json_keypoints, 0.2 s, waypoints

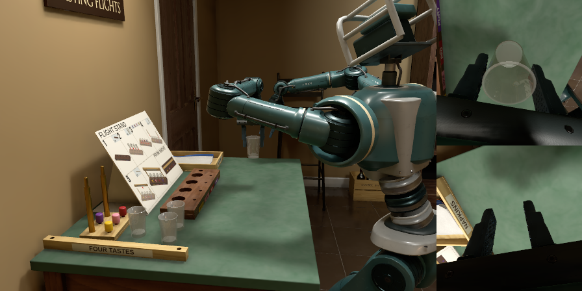R 623 -160 137, 24 18 -95, -78 -54 -30, 35. L 459 97 164, -1 -1 -100, -81 -58 1, 51. Base. Camera -431 1043 488, 73 -64 -25, -66 -75 -3
{"right": {"points": [593.8, -182.0, 251.7, 644.5, -145.1, 145.7, 601.4, -174.9, 129.0]}, "left": {"points": [459.9, 97.4, 283.7, 429.8, 75.7, 164.1, 487.9, 117.4, 163.3]}, "base": [0.0, 0.0, 0.000]}

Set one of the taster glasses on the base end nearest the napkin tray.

{"right": {"points": [594.0, -182.1, 251.5, 644.6, -145.2, 145.6, 601.5, -175.0, 128.9]}, "left": {"points": [459.8, 96.9, 284.1, 430.5, 75.9, 164.4, 487.1, 116.5, 163.7]}, "base": [-0.2, 10.6, -0.015]}
